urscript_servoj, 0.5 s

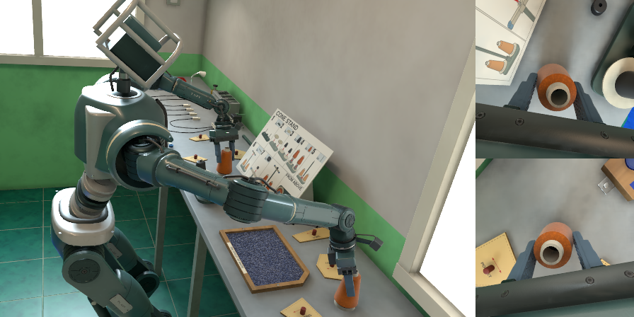R joints 100 60 -119 73 -94 57 -133, 566 -496 69, 29 -18 -94, -51 -86 1, 54. L joints 92 62 -106 94 -74 63 -50, 488 289 68, 8 -33 -94, -97 -24 1, 53. Torso joints 361. Base. Camera -178 -1286 861, 38 83 -42, 93 -36 13
servoj([1.7383, 1.0442, -2.0817, 1.2702, -1.6476, 0.9993, -2.3168]) # right
rq_move(129) # right
servoj([1.6075, 1.0778, -1.8503, 1.6339, -1.2943, 1.0909, -0.8691]) # left
rq_move(132) # left
set_torso([0.361])
set_base([0.000, 0.000, 0.0000])

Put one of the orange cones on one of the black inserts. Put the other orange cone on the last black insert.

servoj([1.8064, 1.0714, -2.0585, 1.3107, -1.6515, 1.0812, -2.3232]) # right
rq_move(148) # right
servoj([1.7841, 1.1776, -1.7560, 1.8310, -1.2191, 1.3446, -0.8719]) # left
rq_move(150) # left
